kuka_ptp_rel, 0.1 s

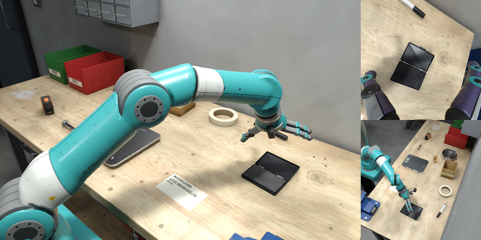R joints 28 44 59 3 54 12, 621 -240 122, 55 -5 -83, 37 -88 29, 106, tips 0 -85 107, 10 84 109, -10 84 109. Torso joints 537. Camera -41 -447 560, 67 55 -51, 64 -77 1

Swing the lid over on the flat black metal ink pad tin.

PTP_REL {A1 -0.04, A2 2.46, A3 -1.18, A4 2.71, A5 -3.00, A6 6.09}
